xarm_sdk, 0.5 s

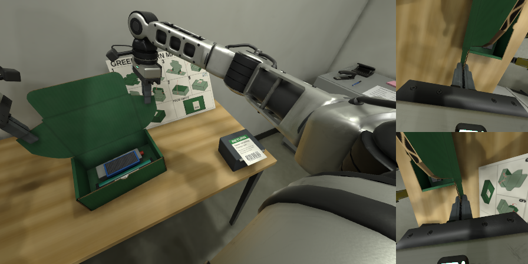R 576 -177 1050, 1 20 -98, 100 -4 0, 2. L 589 137 1051, -1 -21 -98, -100 4 0, 2. Base. Head -36 45. Camera 106 -48 1351, 57 -42 -71, -59 -81 0
right.set_servo_cartesian([576.5, -176.9, 1050.3, -179.9, -11.8, 87.6])
right.set_gripper_position(17)
left.set_servo_cartesian([588.5, 136.8, 1050.8, -179.9, -11.9, -92.2])
left.set_gripper_position(17)
base.move(0.0, 0.0, 0.0)
head.move(-36.0, 45.0)

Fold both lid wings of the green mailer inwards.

right.set_servo_cartesian([543.0, -164.6, 1049.2, -181.3, -13.5, 46.1])
right.set_gripper_position(4)
left.set_servo_cartesian([554.6, 125.6, 1049.6, -178.5, -13.5, -51.2])
left.set_gripper_position(0)
base.move(0.1, 0.0, 0.0)
